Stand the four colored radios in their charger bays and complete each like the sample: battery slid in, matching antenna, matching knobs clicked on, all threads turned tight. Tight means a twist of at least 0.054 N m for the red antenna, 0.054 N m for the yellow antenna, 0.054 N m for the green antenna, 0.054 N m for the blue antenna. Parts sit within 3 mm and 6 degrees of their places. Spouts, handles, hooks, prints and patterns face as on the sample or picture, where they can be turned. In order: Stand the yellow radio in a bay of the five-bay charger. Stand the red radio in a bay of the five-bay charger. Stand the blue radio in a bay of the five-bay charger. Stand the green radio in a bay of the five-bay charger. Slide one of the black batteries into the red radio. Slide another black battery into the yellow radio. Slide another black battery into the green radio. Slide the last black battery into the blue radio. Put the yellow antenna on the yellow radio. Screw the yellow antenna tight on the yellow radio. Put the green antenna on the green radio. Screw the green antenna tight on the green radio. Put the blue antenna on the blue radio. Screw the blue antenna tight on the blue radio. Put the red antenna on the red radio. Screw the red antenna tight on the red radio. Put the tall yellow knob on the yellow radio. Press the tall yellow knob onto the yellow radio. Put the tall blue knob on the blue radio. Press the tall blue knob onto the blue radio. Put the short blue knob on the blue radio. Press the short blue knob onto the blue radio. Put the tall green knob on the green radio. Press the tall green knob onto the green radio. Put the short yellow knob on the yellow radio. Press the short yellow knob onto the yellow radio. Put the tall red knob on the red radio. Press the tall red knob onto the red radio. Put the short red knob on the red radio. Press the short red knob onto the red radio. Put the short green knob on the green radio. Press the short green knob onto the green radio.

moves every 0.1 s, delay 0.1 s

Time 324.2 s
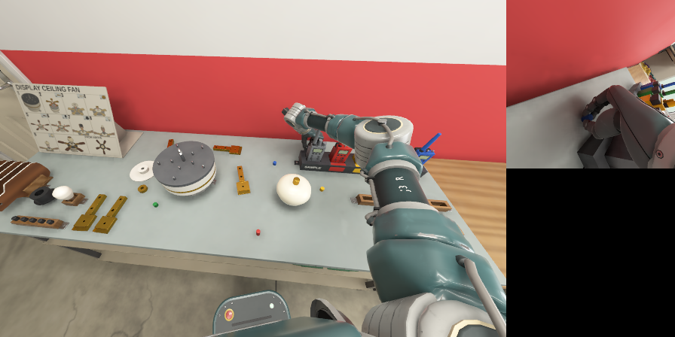C549 R566638398506599487591500542005t514536624i524555626m506556625r490541557l478541552e571561320 E491550

R498458500
R499453499t502511497i498492497r500501499l500500499
R500449499e504474498
R499448498
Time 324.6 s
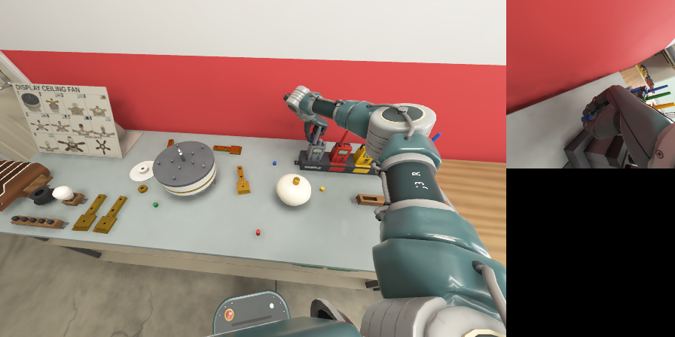C549 R566620399506599488591500542005t514536624i524555626m506556625r490542556l478542551e574553319 E491550

R499447498
R499448498
R499448498
R499449498
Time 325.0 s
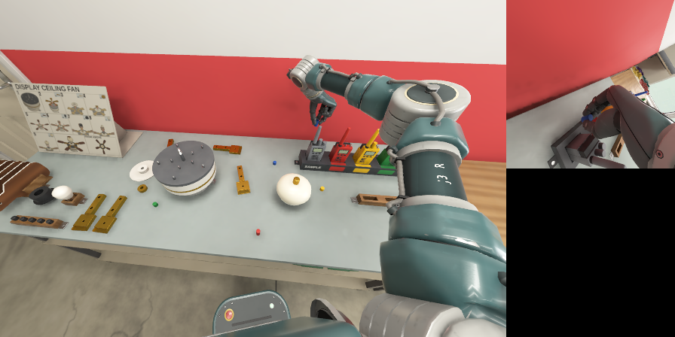C549 R566601399506599488591500542005t514535625i524555626m506556625r490542556l478542551e576542318 E491550

R499453498e493479500
R498460499
R498475499
hold
